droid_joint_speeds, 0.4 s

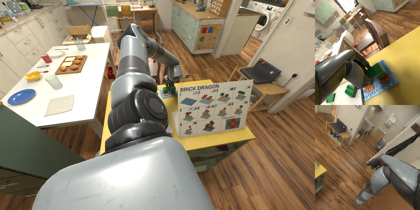R joints 86 42 -40 80 -122 99 -135, 617 -35 1320, 0 0 -100, 100 0 0, 96, tips 17 -13 122, 29 106 123, 6 107 125, -18 107 121. L joints 49 99 -92 73 -109 45 -84, 392 704 918, 0 0 -100, -4 -100 0, 26, tips 16 -24 123, 25 -66 125, 6 -67 125, -13 -42 57. Torso joints 759. Base. Head 71 49. Camera 75 73 1511, 21 62 -75, 95 -33 0

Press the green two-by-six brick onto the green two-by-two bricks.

[0.00, -0.01, 0.00, -0.01, 0.00, 0.00, 0.00, 0.00, 0.000, 0.000, 0.000, 0.000, 0.000, 0.000, 0.000, 0.000, 0.000, 0.000, 0.000, 0.000, -0.01, -0.04, 0.00, -0.04, 0.00, -0.01, 0.01, 0.89, 0.003, -0.002, -0.002, 0.000, 0.000, 0.000, 0.000, 0.000, 0.000, 0.000, -0.003, -0.003, 0.000, 0.000, 0.000, 0.000, 0.00, 0.00]
